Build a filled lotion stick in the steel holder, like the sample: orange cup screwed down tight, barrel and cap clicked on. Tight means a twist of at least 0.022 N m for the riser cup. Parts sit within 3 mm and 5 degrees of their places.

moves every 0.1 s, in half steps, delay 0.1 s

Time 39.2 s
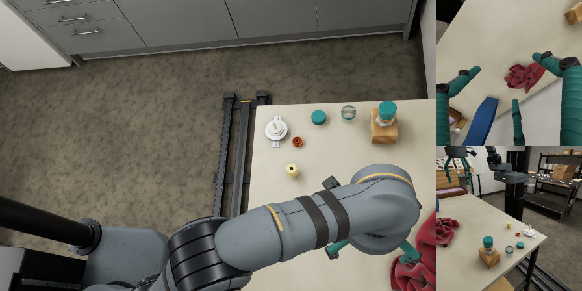C561 R515700284500600500512500599128e459614267

hold
B500504500
B500514500
B500528500
B501541501
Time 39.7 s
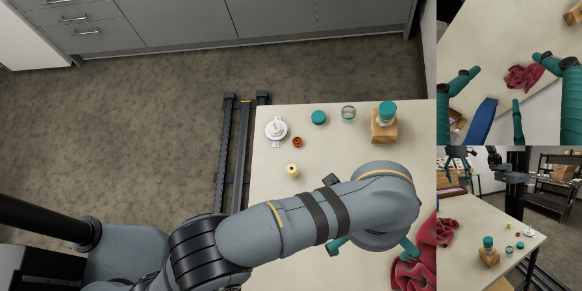C561 R515700288501600500513500599128e460614273

B501551501
B500558501
B500560501
B501559501
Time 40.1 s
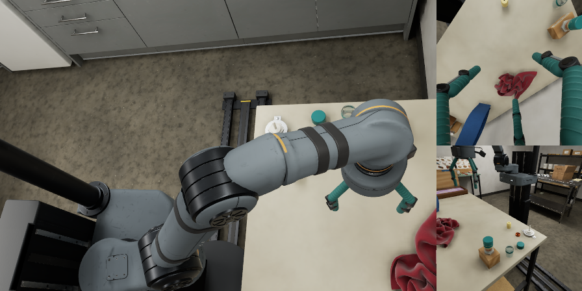C561 R518701311500600500512500599128e462614290

B501555500
B500548500
B501538500
B501525501
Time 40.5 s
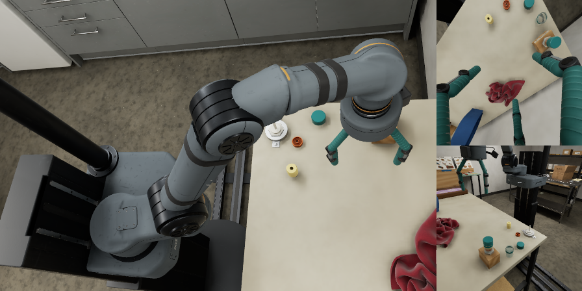C561 R521701337500600499512501599128e466614319

B500511501
hold
hold
hold
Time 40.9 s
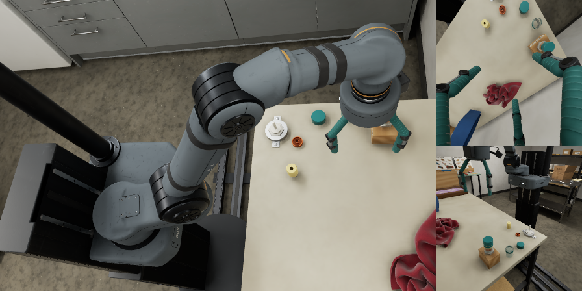C561 R521700338500600500512500599128e466614322

hold
hold
hold
hold
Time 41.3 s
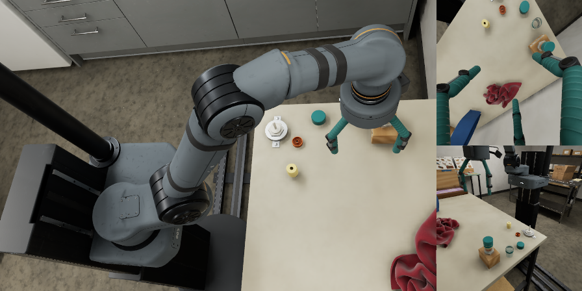C561 R521701339500600500512500599128e466614322

hold
hold
hold
R500506500
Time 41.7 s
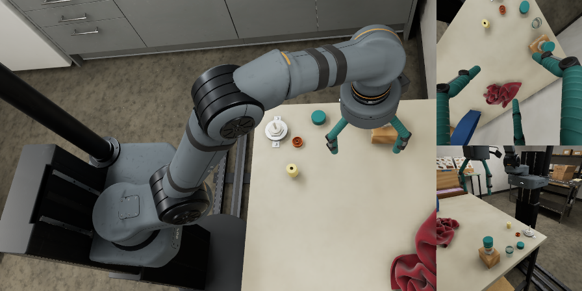C561 R521701339500600500512500599128e466614322

R500518500e500518500
R500532500e500534500
R500544500e500542500
R500552500e502542501
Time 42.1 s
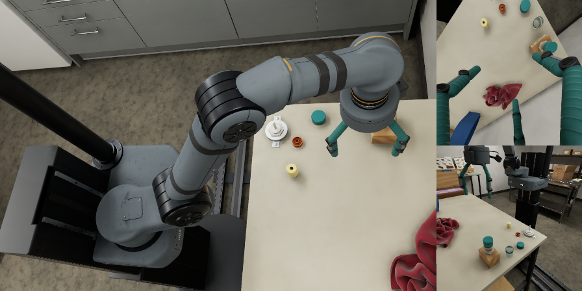C561 R521706339500600500512500599128e466618322

R500548500e502542501
R500540500e500540500
R500536500e498540499
R500540500e500542500
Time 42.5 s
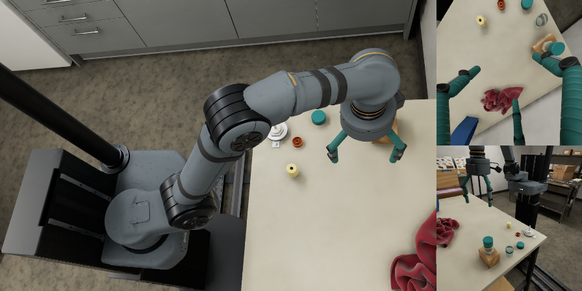C561 R521717339500600500512500599128e466629322

R500544500e500542500
R500542500e500542500
R500540500e500542500
R500540500e500542500
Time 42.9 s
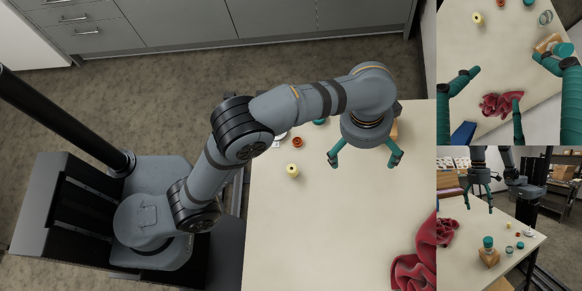C561 R521727339500600500512500599128e466639322

R500536500e498540499
R500522500e498534499
R500508500
hold
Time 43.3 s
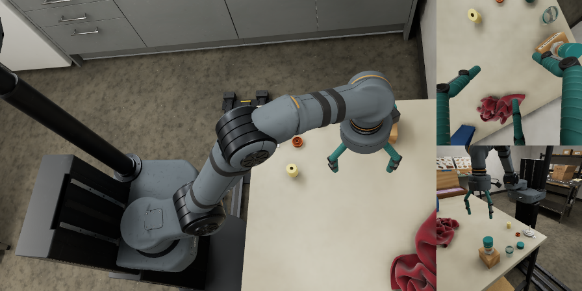C561 R522732339501600500512500599128e466645322

hold
hold
hold
R490500508500486500460
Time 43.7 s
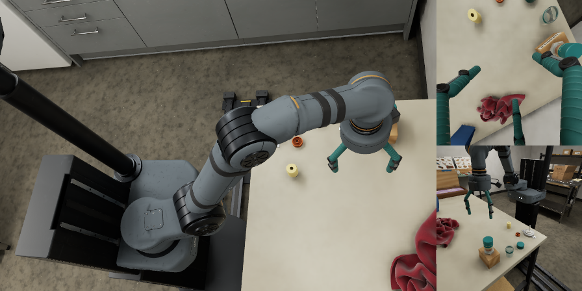C561 R521732339500600500512500599128e466645322

R479498517500470500460
R471494526500464500460
R464492532500466500460
R458490536500466500460
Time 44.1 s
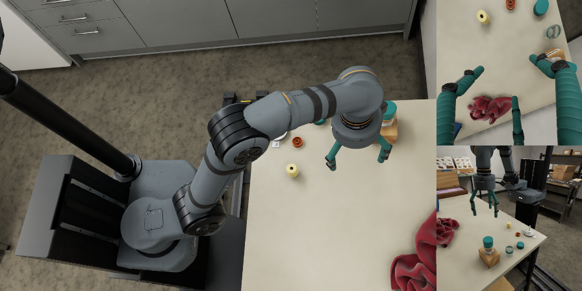C561 R515731344501600500487500599107e461643323

R456488539499464502460
R454488539499464502460
R454492539499466502460
R454494539500466500500
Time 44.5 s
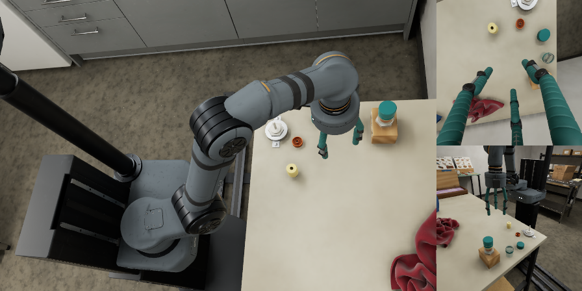C561 R505728353501600500461501592071e455639326

R453498540502466501500
R455504541501466503500
R456508539499466502500
R457518538499466502500
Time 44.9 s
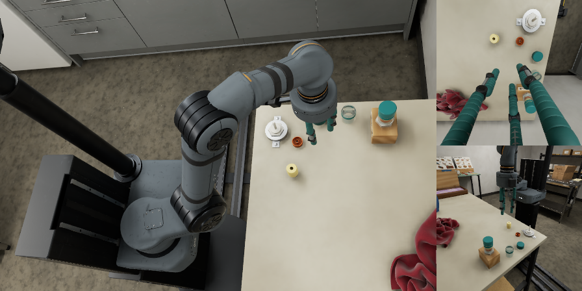C561 R497728361501600500441500581049e450638328

R458526536500466500500
R464536532502466501500
R470542528502466501500
R475548522500466500500
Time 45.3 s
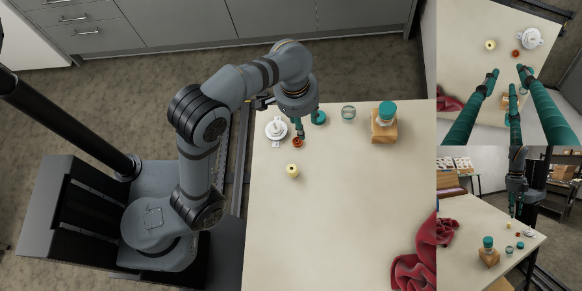C561 R487736369500600500420500559049e447638333

R478554519500464500500
R483556514502464501500
R487558509502466501500
R492558507502466501500
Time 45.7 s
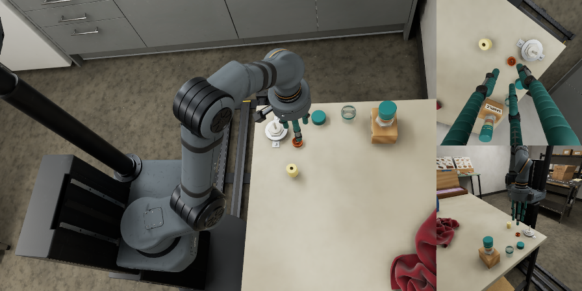C561 R483749372500600500407500536049e450641338

R493556506500466500500
R497552503500466500500
R497546503502466501500
R499538502502466501500
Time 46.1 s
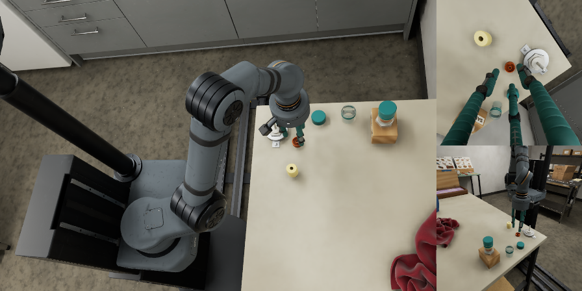C561 R482760373500600499401500513049e453644342

R500532500500468500500
R500524500501480498500
R500518500
hold
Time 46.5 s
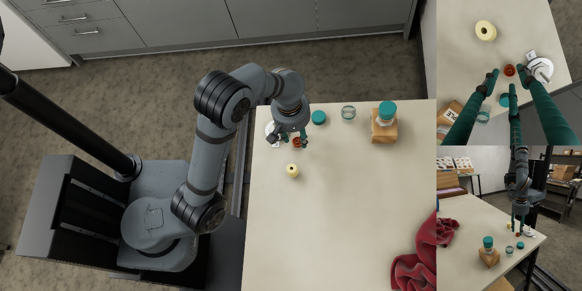C561 R482766374500600500400500494049e455648344

hold
hold
hold
R498514499
R498524499
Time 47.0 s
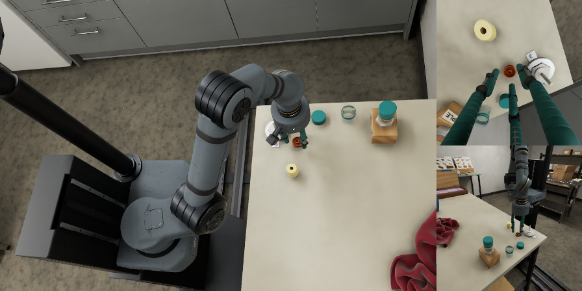C561 R482767373500600500400500494049e456648345

R499524502
R499518502
hold
hold
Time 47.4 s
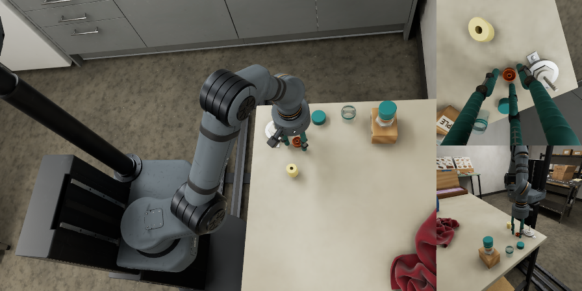C561 R482772374500600500400500494049e457651347

hold
R500500500500500500480
hold
hold
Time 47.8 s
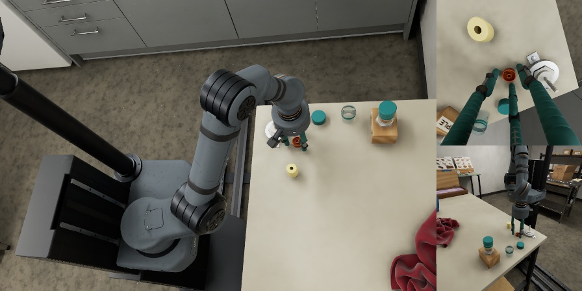C561 R482772374500600500400500494045e457651347

hold
hold
hold
hold
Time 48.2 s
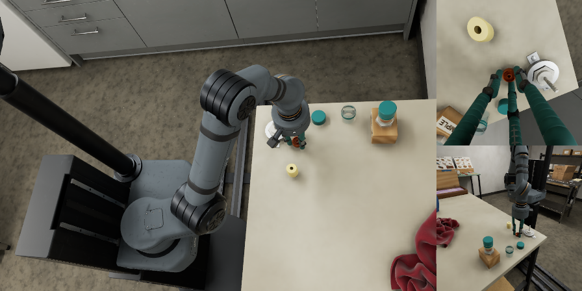C561 R482772374500600500400500494032e457651347

R500500500500500500495
hold
hold
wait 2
R500484500500486500500
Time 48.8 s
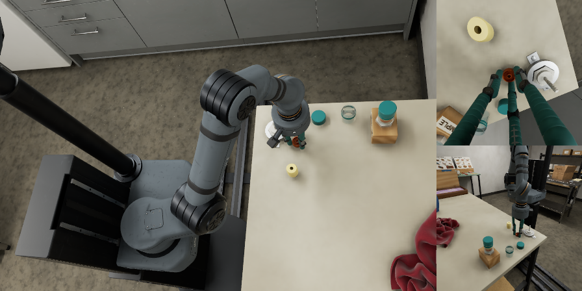C561 R482772374500600500400500494031e457651347

R500464500500472500500
R498446499499466502500
R498436499499466502500
R497430501500468500500
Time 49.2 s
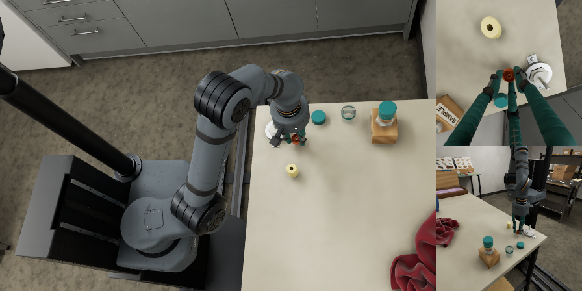C561 R481763374500600500403500474031e453646342

R497426503500468500500
R494426504499466502500
R492428507499466502500
R489434510497468501500
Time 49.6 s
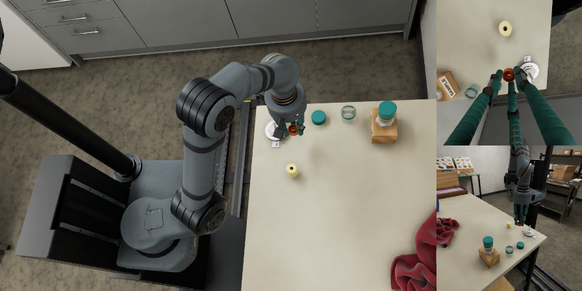C561 R480746374500600501413500450031e447640336

R483442514497468501500
R476458520500466500500
R472478523500466500500
R469508525500468500500
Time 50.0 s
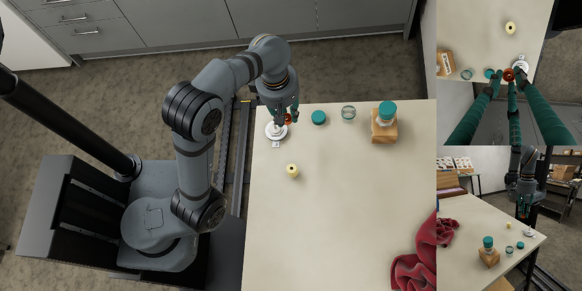C561 R477736377500600500426500433031e443638335

R468532527500468500500
R469548525500468500500
R473554521502468501500
R480550515502466501500
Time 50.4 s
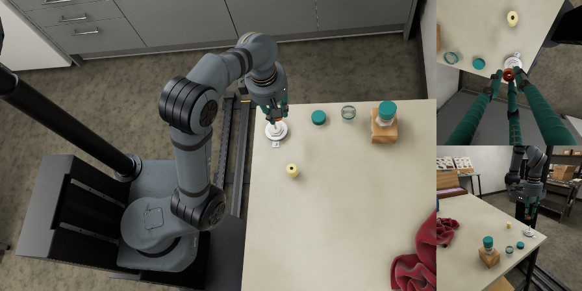C561 R469743383500600500448500415031e442640341

R487542509502470501500
R493532506500482500500
R497524503
R499512502
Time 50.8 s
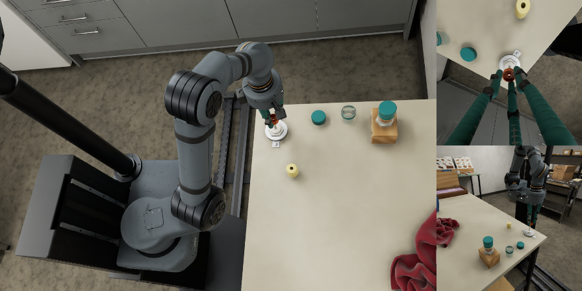C561 R467751385500600500464500407031e443642344

hold
hold
R500500500
R498504499
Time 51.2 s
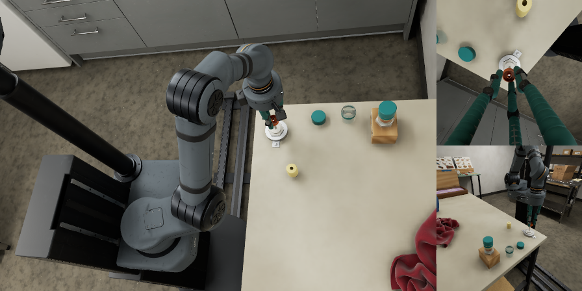C561 R467752385500600500464500407031e443642345

R498506499
R498506499
R500506500
R500508500
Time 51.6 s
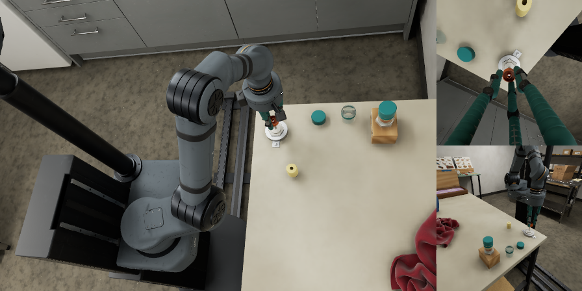C561 R466754385500600500464500407031e444643346

R500508500
R500508500
R500508500
R500508500
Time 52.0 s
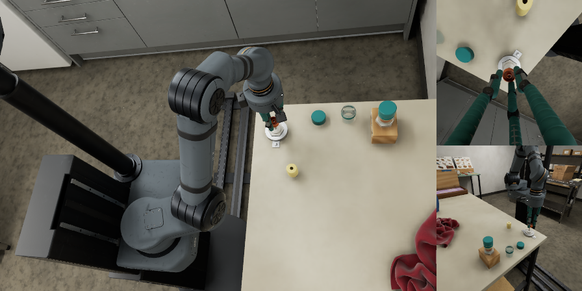C561 R466755385500600500464500407031e444643346

R500506500
R500504500
hold
hold
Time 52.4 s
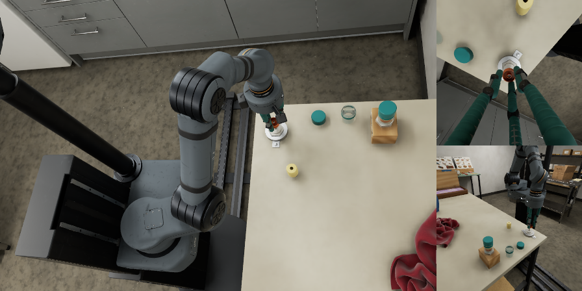C561 R466756385500600500464500407031e444644347

R500504500500544500500
R500504500500590500500
R500504500500604500500
R500504500499606502500
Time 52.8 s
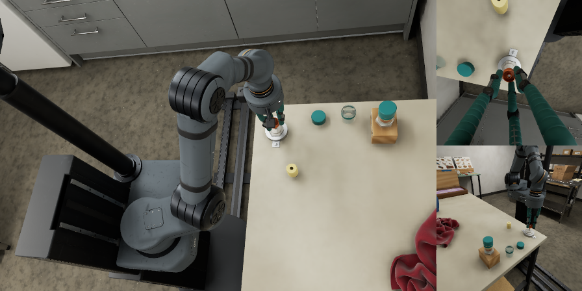C561 R466757385500600500428500430031e444643347

R500504500499606502500
R500504500500606500500
R500504500500606500500
R500504500498606499500
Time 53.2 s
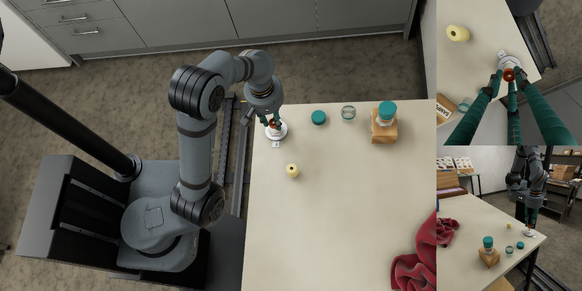C561 R466757385500600501401500513031e444643348

R500504500499608502500
R500504500500608500500
R500504500500606500500
R500504500500606500500
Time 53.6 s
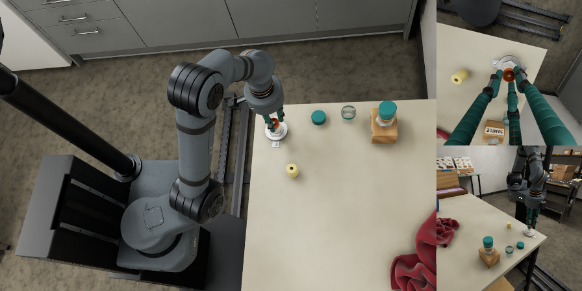C561 R466757385500600500441500581031e444642349

R500504500499608502500
R500502500499606502500
R500502500498606499500
R499504502498606499500
